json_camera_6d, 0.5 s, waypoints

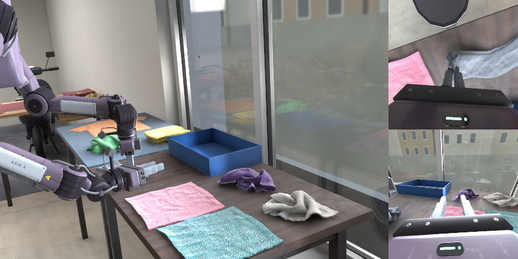R -121 115 1221, 77 -23 59, 62 4 -79, 36. L -228 147 1420, 9 96 25, -8 -24 97, 4. Base. Camera 544, -8 -97 -25
{"right": {"position": [-0.121, 0.115, 1.221], "rotation": [-0.156, -0.973, -0.167, 0.616, 0.037, -0.787], "gripper": 0.036}, "left": {"position": [-0.228, 0.147, 1.420], "rotation": [-0.993, 0.104, -0.058, -0.082, -0.241, 0.967], "gripper": 0.004}, "base": [0.000, 0.000, 0.000]}

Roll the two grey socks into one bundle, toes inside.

{"right": {"position": [-0.138, 0.115, 1.231], "rotation": [-0.156, -0.974, -0.167, 0.616, 0.037, -0.787], "gripper": 0.036}, "left": {"position": [-0.216, 0.127, 1.423], "rotation": [-0.978, 0.127, -0.169, -0.194, -0.222, 0.956], "gripper": 0.000}, "base": [0.000, 0.000, 0.000]}
